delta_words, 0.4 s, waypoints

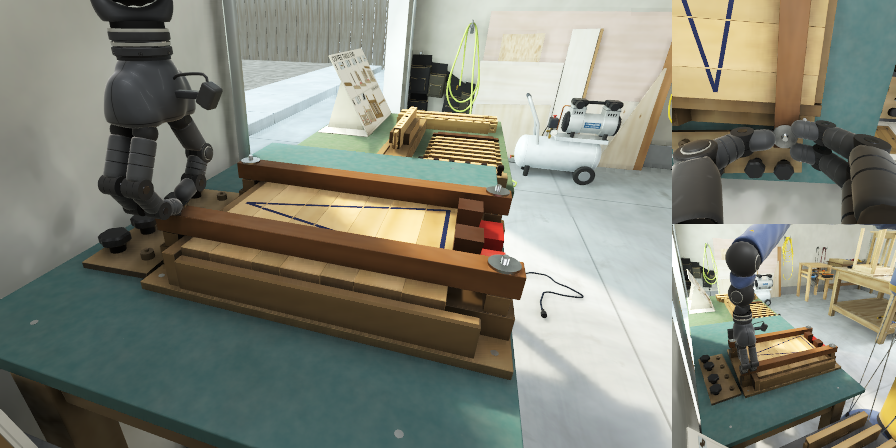R -208 215 456, 0 100 0, -31 0 -95, 17, tips 0 -22 159, 15 17 160, -15 18 160. Base. Camera 310, 0 46 89, 100 -1 0

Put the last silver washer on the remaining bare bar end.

R up 2 open 2t500498500i500502500m500502500 B500500500
